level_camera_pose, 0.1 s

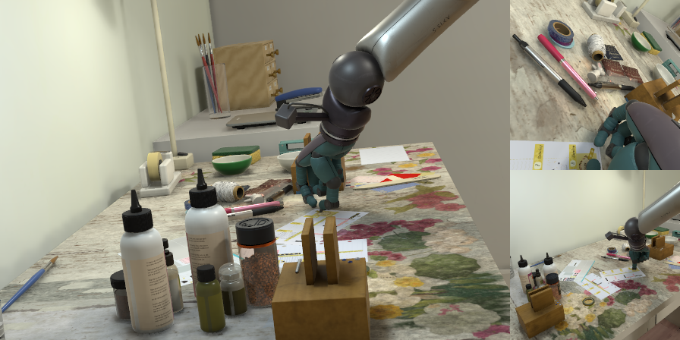R 68 298 1129, 0 100 0, -43 0 90, 7, tips 17 32 106, 18 63 108, 7 44 74, -9 40 66, -21 39 60. Camera 300, -2 19 98, 99 12 0
R517574532500600500457500590007t500500500i500500500m500500500r500500500l500500500

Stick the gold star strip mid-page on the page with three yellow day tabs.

R517575532500600500457500590006t500500501m500500499
